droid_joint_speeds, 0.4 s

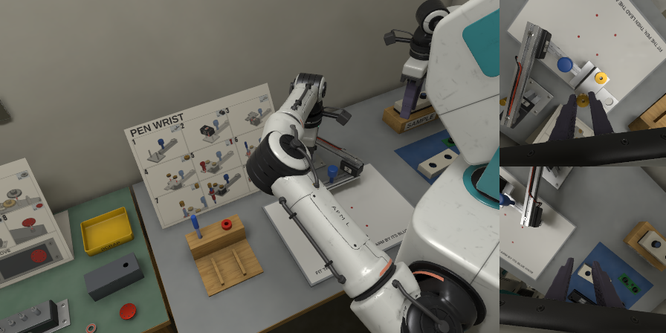R joints 141 68 -121 114 -67 98 33, 369 -333 217, 0 0 -100, 18 -98 0, 36. L joints 114 -2 -113 70 121 -78 95, 481 -43 133, 0 1 -100, -52 85 1, 23. Torso joints 306. Base. Camera 32 523 888, 54 -44 -71, -69 -72 -8

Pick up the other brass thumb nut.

[0.00, 0.00, 0.00, 0.00, 0.00, 0.00, 0.00, 0.72, -0.03, 0.00, -0.01, 0.01, -0.02, 0.03, 0.01, 1.00, 0.000, 0.000, 0.000, 0.000]
